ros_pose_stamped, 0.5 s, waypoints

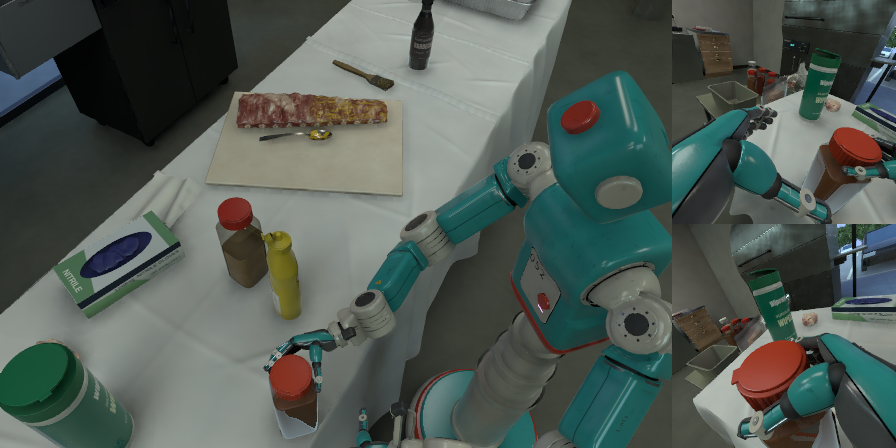R 522 35 190, 61 73 -32, 77 -64 0, 63, tips 10 -15 78, 14 71 82, 3 65 82, -8 62 80, -18 71 66. L 483 141 232, 30 -81 -50, -94 -34 0, 63, tips 10 19 75, 14 -80 75, 3 -81 76, -8 -81 74, -19 -79 60. Camera 536 344 949, -17 -60 -78, -97 26 1
right_pose: {position: {x: 0.5217, y: 0.0346, z: 0.1902}, orientation: {x: -0.736, y: -0.346, z: -0.528, w: 0.246}}
right_gripper: {position: 0.0634}
right_thumb: {thumb_x: 0.0102, thumb_y: -0.0147, thumb_z: 0.0779}
right_index: {index_x: 0.0138, index_y: 0.0710, index_z: 0.0815}
right_middle: {middle_x: 0.0028, middle_y: 0.0645, middle_z: 0.0825}
right_ring: {ring_x: -0.0079, ring_y: 0.0616, ring_z: 0.0803}
right_little: {little_x: -0.0184, little_y: 0.0707, little_z: 0.0663}
left_pose: {position: {x: 0.4830, y: 0.1412, z: 0.2324}, orientation: {x: 0.710, y: -0.495, z: 0.411, w: 0.287}}
left_gripper: {position: 0.0634}
left_thumb: {thumb_x: 0.0098, thumb_y: 0.0186, thumb_z: 0.0753}
left_index: {index_x: 0.0139, index_y: -0.0804, index_z: 0.0753}
left_middle: {middle_x: 0.0026, middle_y: -0.0808, middle_z: 0.0760}
left_ring: {ring_x: -0.0081, ring_y: -0.0812, ring_z: 0.0737}
left_little: {little_x: -0.0192, little_y: -0.0785, little_z: 0.0596}

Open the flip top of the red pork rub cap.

right_pose: {position: {x: 0.5216, y: 0.0349, z: 0.1901}, orientation: {x: -0.736, y: -0.346, z: -0.528, w: 0.246}}
right_gripper: {position: 0.0449}
right_thumb: {thumb_x: 0.0122, thumb_y: 0.0330, thumb_z: 0.0771}
right_index: {index_x: 0.0132, index_y: 0.0421, index_z: 0.0841}
right_middle: {middle_x: 0.0029, middle_y: 0.0498, middle_z: 0.0811}
right_ring: {ring_x: -0.0079, ring_y: 0.0598, ring_z: 0.0804}
right_little: {little_x: -0.0184, little_y: 0.0686, little_z: 0.0673}
left_pose: {position: {x: 0.4831, y: 0.1411, z: 0.2323}, orientation: {x: 0.710, y: -0.495, z: 0.411, w: 0.287}}
left_thumb: {thumb_x: 0.0097, thumb_y: 0.0184, thumb_z: 0.0748}
left_index: {index_x: 0.0139, index_y: -0.0802, index_z: 0.0757}
left_middle: {middle_x: 0.0026, middle_y: -0.0806, middle_z: 0.0760}
left_ring: {ring_x: -0.0082, ring_y: -0.0812, ring_z: 0.0737}
